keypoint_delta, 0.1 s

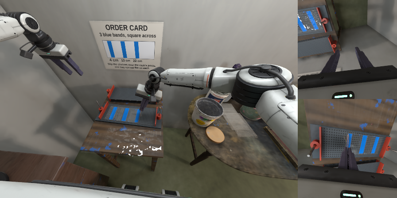R -43 489 376, -31 95 4, -94 -31 12, 2. L -434 321 512, 4 96 29, -99 0 13, 58. Base. Head 6 47. Camera 590, 0 73 68, 100 0 0

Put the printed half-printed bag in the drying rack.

R513532498535505495542513494 L500500500 B500500500 E501500
